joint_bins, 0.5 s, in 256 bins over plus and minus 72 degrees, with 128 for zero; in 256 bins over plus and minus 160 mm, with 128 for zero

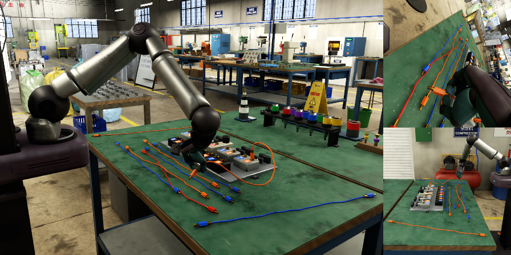R joints 16 57 -47 93 -110 -90 -9, 441 -242 99, 37 2 -93, -5 100 0, 0, tips 18 34 107, 19 52 108, 7 45 63, -10 43 56, -22 42 51. Torso joints 723. Base. Camera -91 -1014 510, 53 80 -27, 84 -55 0

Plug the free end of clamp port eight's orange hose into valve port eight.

121 117 137 149 163 141 107 0 128 128 128 128 128 128 128 128 128 128 128 128 128 128 128 127 128 128 128
